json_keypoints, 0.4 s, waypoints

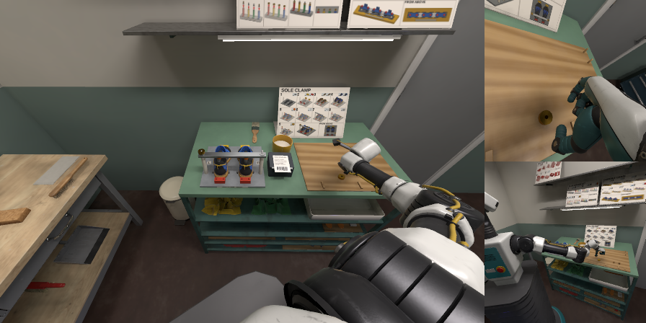R 306 -765 86, 0 0 -100, 32 -95 0, 27, tips 16 18 106, 16 76 107, 7 43 74, -10 41 66, -21 40 59. Base. Head -30 45. Camera 60 -48 710, 61 -35 -71, -50 -87 0
{"arm": {"points": [305.1, -764.5, 206.3, 297.9, -742.6, 86.2, 313.1, -787.1, 86.4], "thumb": [16.5, 17.7, 106.3], "index": [16.5, 75.9, 107.3], "middle": [6.6, 43.5, 74.4], "ring": [-9.7, 40.6, 65.5], "little": [-21.4, 39.6, 59.3]}, "base": [0.0, 0.0, 0.000], "head": [-0.524, 0.785]}

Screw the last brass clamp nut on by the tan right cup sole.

{"arm": {"points": [310.5, -767.7, 128.3, 303.0, -745.3, 8.3, 318.9, -789.7, 8.3], "thumb": [16.6, 17.8, 106.3], "index": [16.5, 76.4, 107.1], "middle": [6.6, 43.5, 74.5], "ring": [-9.8, 40.6, 65.6], "little": [-21.1, 39.5, 58.7]}, "base": [-0.1, -0.1, 0.000], "head": [-0.522, 0.784]}
